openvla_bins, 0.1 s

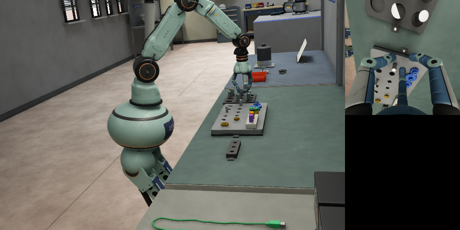R 370 -133 2010, 10 95 29, 87 5 -48, 34, tips 0 -25 147, 22 12 147, -22 12 147. Base. Camera 572, -11 -95 -29

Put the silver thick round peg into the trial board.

136 125 143 128 128 128 60 128 128 128 128 128 128 128 128 128 128 128 128
